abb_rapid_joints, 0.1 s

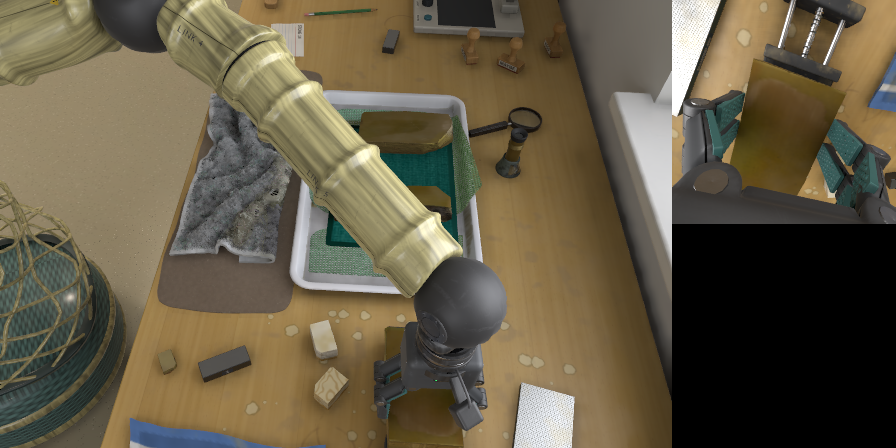R joints 109 15 -66 65 58 -74 44, 708 -824 75, -2 1 -100, -90 43 3, 92. Torso joints 479. Camera 483 -1052 799, 26 57 -78, 91 -40 0
MoveAbsJ [109.5,15.4,-66.2,65.2,58.4,-74.5,43.6], vmax, fine, tool0;
g_MoveTo 91.8;
Set_torso [478.8];

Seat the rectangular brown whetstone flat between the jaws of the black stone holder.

MoveAbsJ [109.5,15.5,-66.1,65.0,58.3,-74.6,43.7], vmax, fine, tool0;
g_MoveTo 112.0;
